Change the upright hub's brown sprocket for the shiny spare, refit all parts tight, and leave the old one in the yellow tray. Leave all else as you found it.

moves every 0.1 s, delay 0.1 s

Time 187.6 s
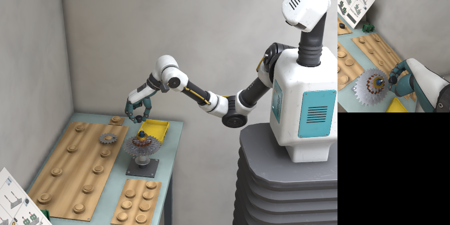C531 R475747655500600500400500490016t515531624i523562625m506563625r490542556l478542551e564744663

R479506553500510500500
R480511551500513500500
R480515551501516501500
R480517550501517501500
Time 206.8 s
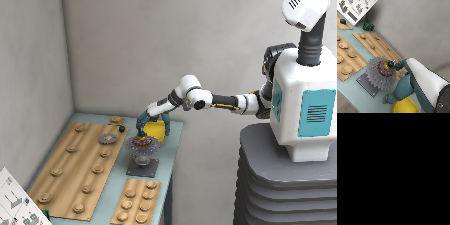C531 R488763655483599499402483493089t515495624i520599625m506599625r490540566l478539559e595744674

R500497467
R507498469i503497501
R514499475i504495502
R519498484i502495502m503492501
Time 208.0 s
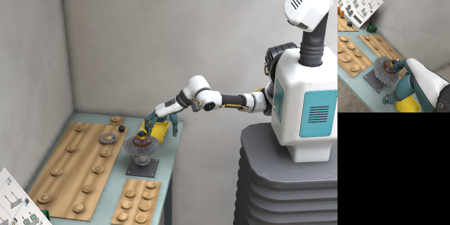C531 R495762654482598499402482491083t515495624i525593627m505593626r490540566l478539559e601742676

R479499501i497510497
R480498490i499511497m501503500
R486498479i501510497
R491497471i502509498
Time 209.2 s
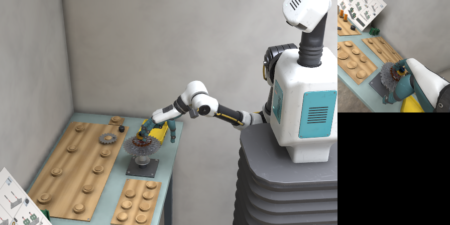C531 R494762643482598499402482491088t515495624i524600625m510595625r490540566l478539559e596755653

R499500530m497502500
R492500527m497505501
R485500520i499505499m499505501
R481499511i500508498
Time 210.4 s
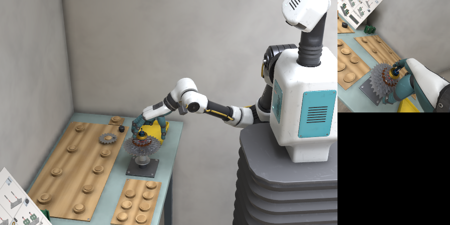C531 R484762648483599499402483492091t515495624i525602625m506600626r490540566l478539559e589752659

R500499500
Ri499499500
hold
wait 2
R499500498
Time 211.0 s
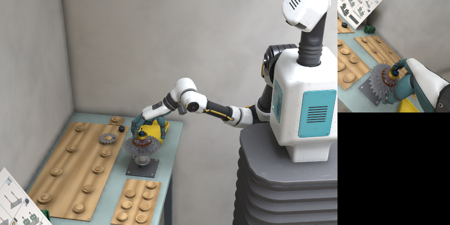C531 R484762648483599499402483492090t515495624i524599625m506600626r490540566l478539559e588752658

hold
hold
R500498499
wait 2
R494496499500502497500t500512500i500487500m500489499
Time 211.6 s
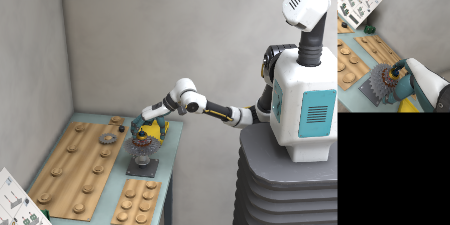C531 R484763648483599499402483492090t515495624i524599625m506600626r490540566l478539559e588753658

R487494498500505493500
R482492497500510491500t500511500i500488500m500489500
R483493497500512490500t500510499i500490500m500488500
R489494497500513493500t500504500i500495500m500494500
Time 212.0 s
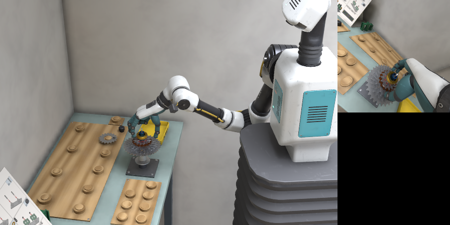C531 R480761648491600499400491500065t515507625i524586625m506588625r490540566l478539559e579754651

R496496498500511497500t500504500i500495500m500495500
R501498499501507500500t500504500m500497500
R501498500501503500500t501511499i500494500m500494499r500500499l500500499
R501498499t500503500i500499500m500498500r501500500l501500500
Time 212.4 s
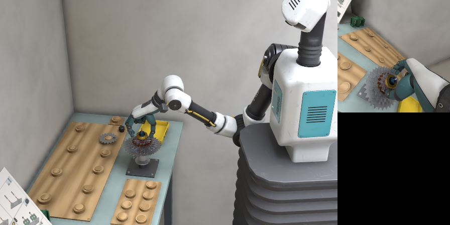C531 R478760648495600500401495513052t515513624i524580625m506580625r490540566l478539559e572754643

Rt501513498i500493499m500493499r500500499l501500499
Rt500497501i500502500m500501501r500500501l500500501
Rt500503500i500495500m500496500r499500500l500500501
Rt500497501m500496501
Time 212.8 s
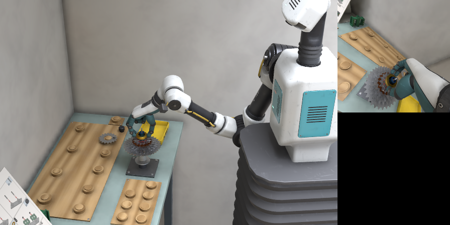C531 R478760648496600501401496513041t515520624i524576625m506576625r490540566l479539559e571754642

Rt500499500
Ri500495500m500495500
Ri500496500m500495500r501500500
Ri500496500m500494500
Rt500504500i500499500m500498500
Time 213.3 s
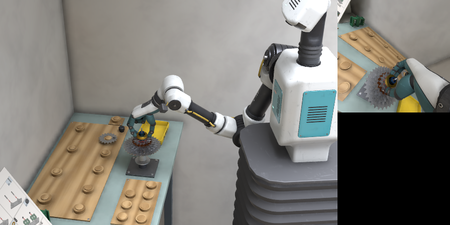C531 R477760648496600501401496513037t515518624i524570625m506569626r490540566l479539560e571754642

Rt500511498i499496499m500496498r500500498l500500498
Rt501519496i499493498m500493496r500500497l501500497
Rt502522494i499490497m500490495
Rt501514497i499493498m500493497r500500497l501501497
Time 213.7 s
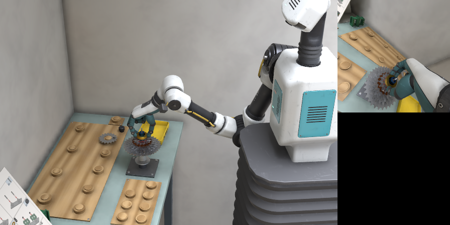C531 R478760648496600501401496513033t515522624i524569625m506569625r490540564l479539558e571754642

Rm500493498r500500497
Rl500500498
Rr500500497l500500498
hold
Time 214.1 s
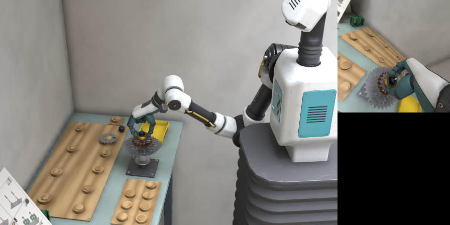C531 R478760648496600501401496513032t515522624i524569625m506569625r491540560l479540554e571754642

Rr500500497l500501498
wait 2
R500498499500496500500r499501498l500501498
R500498499500491500500
R501497500500485501500
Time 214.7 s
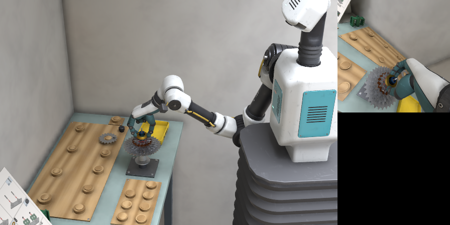C531 R478760647496600501401496512032t515522624i524569625m506569625r490540558l479541552e571754642

R501497499500482501500r500502499
R501497499500480500500
R501498499500480500500t500514497
R500497499500482500500t500513497r500501500
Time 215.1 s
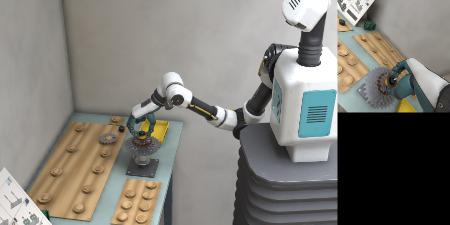C531 R478760648495600500401496490032t515522624i524569625m506569625r490542556l478541551e573752652

R501497499500486500500
R500492499499491500500
R501488499
R500483499
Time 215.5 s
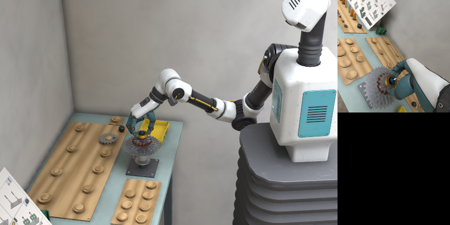C531 R478759648496600499405496471033t515521624i524569625m506569625r490543556l478541551e573748661

R500481499
R500478499
R501477499
R501483499
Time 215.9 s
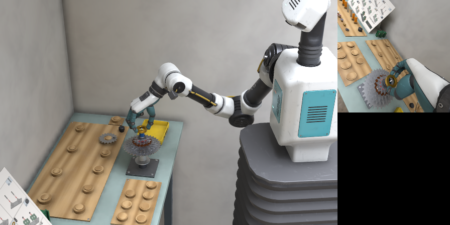C531 R477753648496600498405495470033t515521624i524569625m506569625r490543556l478541551e570746664

R501491499
hold
hold
hold
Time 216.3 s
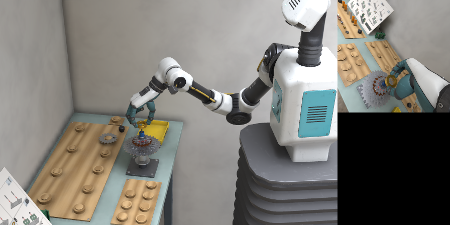C531 R478749648496600498405495470033t515521624i524569625m506569625r490543556l478541551e568745665

R489497493
R477497486
R462499476
R454504472501500500500
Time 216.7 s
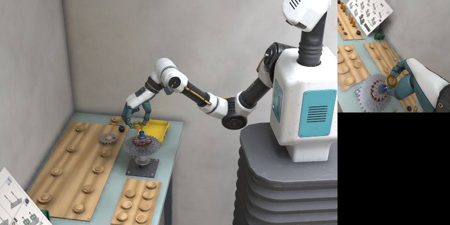C531 R472748645496600498405495470033t515521624i524569625m506569625r490543556l478541551e563746659

R449511469t502515497
R450517470t502517496i499492498m500492498
R453524472t502519495i499490497m500491497
R456529474t502521495
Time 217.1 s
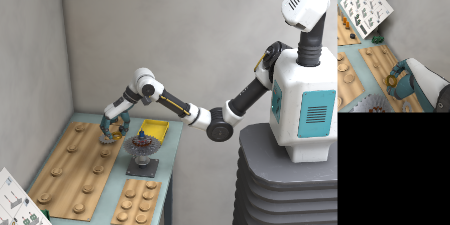C531 R453754634497600498405496470032t515522624i524569625m506569625r490543556l478541551e548744637

R464538479t502522495i499488498m500489497
R472546483
R483554490
R492558494
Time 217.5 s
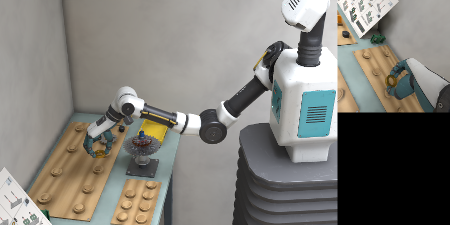C531 R440769626497600498405496469032t515522624i524568626m506569626r490543556l478541551e541739627

R498556499
R501549500
R502535501
R502522500
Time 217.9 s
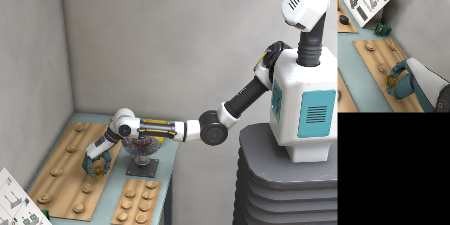C531 R438791625496600499405496470032t515522624i524568626m506568626r490543556l478541551e541740626

R501512500t502519496i498490497m500491497
R501509500t502515497i498492498m500493498
hold
hold
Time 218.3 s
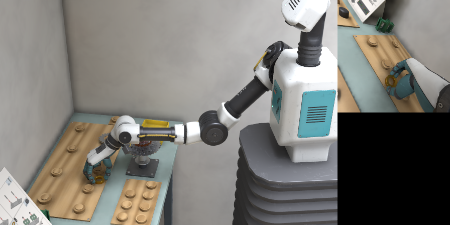C531 R438795625496600499405496470032t516521624i524568625m506568626r490543556l478541551e541740626

R501500499t501517496m500492497
Rt501520495i499490497m500491497
Rt502522495i499489497m500490497
R501498499t502523494
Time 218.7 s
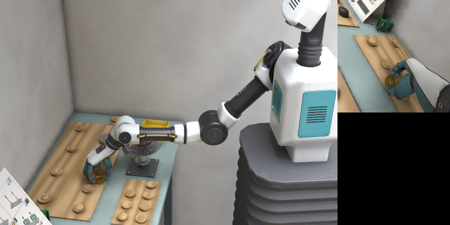C531 R438795625496600499405496470032t516521624i524568625m506568625r490543556l478541551e541740626

Ri498489497
Rm500490496
hold
Rt501514497i499493498m500494498
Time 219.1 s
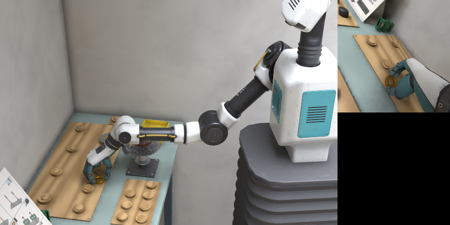C531 R438795625496600499405496470032t516521624i524568625m506568625r490543556l478541551e541740626

Rt500502500i500499500m500499500
Rt500498500i500502500m500502500
Rt500496500i500504500m500504500
Rt500493500i500509500m500510500r500499501l500499501
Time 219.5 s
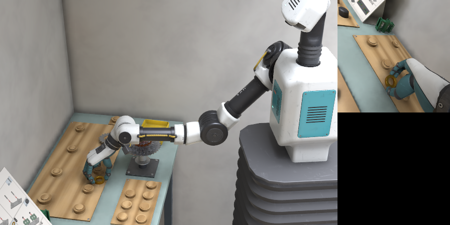C531 R438795625496600499405496470036t516519624i524570625m506570626r490543556l478541551e541740626

Rt500492500i500510500m500510500r500497503l501498503
Rt500495500i500506500m500506500r500498506l500498505
Rt499500500r500499504
Rt500502500r500500503
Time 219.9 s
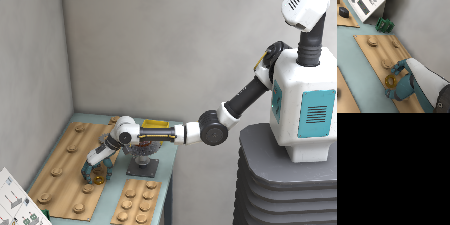C531 R438795625496600499405496470052t515512624i524579625m506579626r490540560l478539555e541740626

Rr500500502l501500502
R501499500t500501500r500500502
R501501500r500500502l501500502
R501501499r500500502l500500502
R501500499r500500502
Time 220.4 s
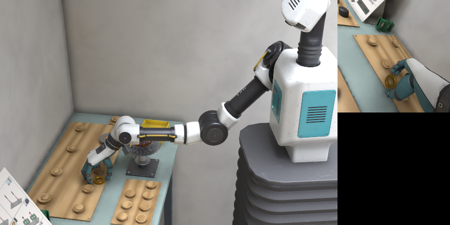C531 R438795626496600499405496470050t515514624i524579625m506579626r490540563l479539557e541740626

Rr500500502l500500502
Rt500501500m500500499
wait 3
R501489499i499500500
R501478499
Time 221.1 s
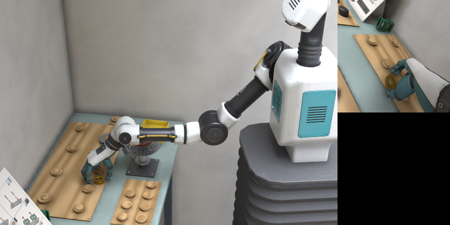C531 R438796626496600499405496470050t515514624i524579625m506579625r490540566l479539560e541740626

R501470499
R501472499
R501481499
hold
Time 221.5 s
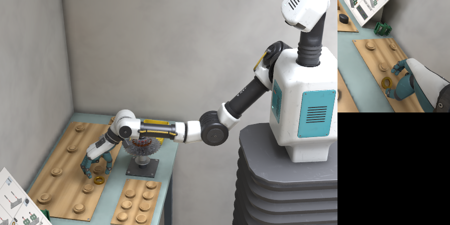C531 R438786625496600499405495470049t515515624i523579625m506579625r490540566l479539560e542740626

hold
hold
Rt500499500i500501500m500499500
Rt500493501i499508501m499490497
Rt500484501i496517501m499472479
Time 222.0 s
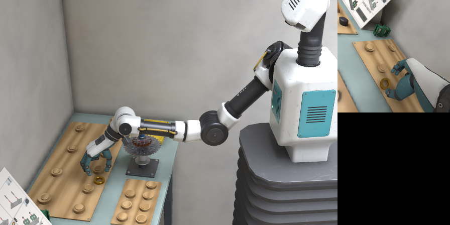C531 R438786625496600499405496470049t515515624i523580625m506578625r490540566l479539560e541740626

Rt500477499i494523499m500467460
Rt500480498i494518497m500478460
Ri495510497m501491474
Rm501499488
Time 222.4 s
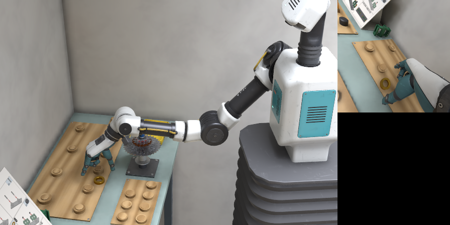C531 R438786625496600499405496470068t515491624i517603625m506545584r490540566l479539560e541740626

Rm501499494
Rt500499500m500500496
R501491500500501500500t500514501i500489502
R501479500500504501500
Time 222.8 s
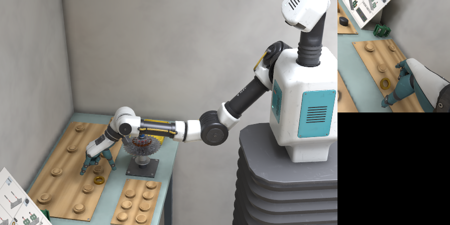C531 R438786625496600499405496470072t515488623i515606624m506544575r490540566l479539560e541740626

R502463500500508502500t500514501i500488501
R505450500500511503500i500489493
R512445504500512504500t500501498i500489490
R523447510500512505500t500505494i501488483
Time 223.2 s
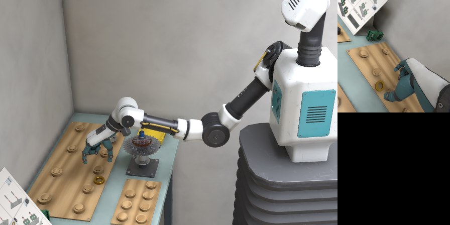C531 R439769626492600499402492482046t515504625i515585620m506544575r490540566l479539560e543742624

R535457517501511506500t501510486i500495491
R545467522502508507500t501511483i501497492
R551476525503506507500t499503491i500498497
R554481526503504507500t500503494
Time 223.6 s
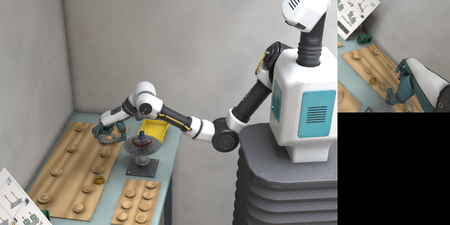C531 R452756633484599502402484493031t516515610i516579609m506544575r490540566l479539560e551747625

R554484526503504507500t499504500i500495499m500500499r500500499l500500499
R554486527503503507500t500502497i500499500r499500500l501500500
R548487524503503506500i500501500
R539489519502502504500r500500501
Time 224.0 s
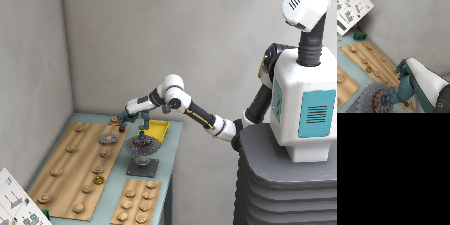C531 R471750643475596507403475498027t516517608i516575607m506544574r490540566l479539560e569755636

R526492511502502503500
R513496504
R504498500
hold
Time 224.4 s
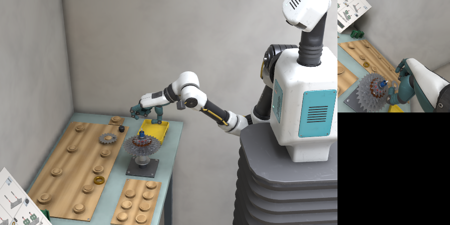C531 R480748648471595509404471499029t516517607i516577607m506544574r490540566l479539560e581756645

hold
hold
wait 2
Ri505491505m500496505
Rm500502510
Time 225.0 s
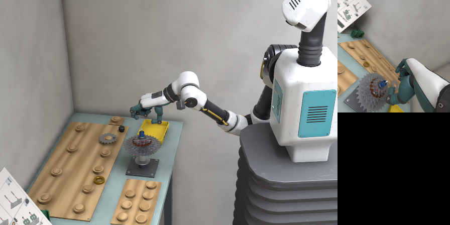C531 R480748648471595509404471499029t516517607i516577607m506544574r490540566l479539560e581756646

Ri504491504m499505513
Ri501497504m499507513
Ri500501504m499508513
Ri499503504m500510512
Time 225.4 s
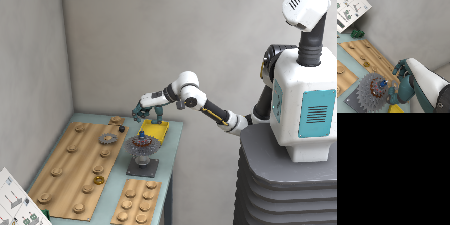C531 R480748648471595509404471499026t516517607i521568614m505547589r490540566l479539560e581756646

Ri499505504m500511512
Ri500505504m500513511
Ri500505504m500514510
Ri500505503m499516509
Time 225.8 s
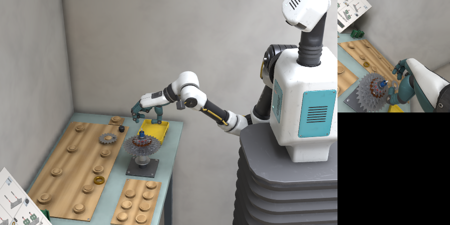C531 R480748648471595509404471499035t516517607i520574619m505559603r490540566l479539560e581756646

Ri500506503m499517507
Ri500507502m500513506
Ri500507502m500510505
R500503499i500507502m500507505
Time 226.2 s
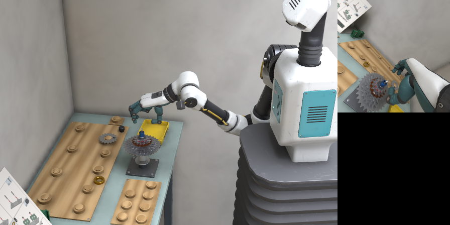C531 R480748648471595509404471499050t516517607i520582623m504580614r490540566l479539560e581756646

R500509499i500506502m500506504
R500516499i500506501m500506504
R501519499i500507501m500506504
R501520499i500507500m500506504
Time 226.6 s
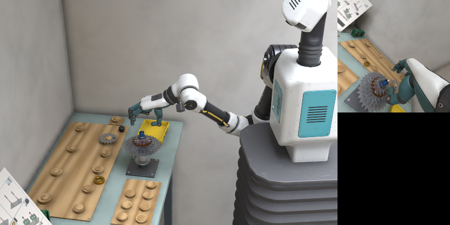C531 R480752648471595509404471499058t516517607i520590625m504588620r490540566l479539560e584756645

R501520499i500507500m500506503
R500519499m500506503
R500518498m500506502
R500514498
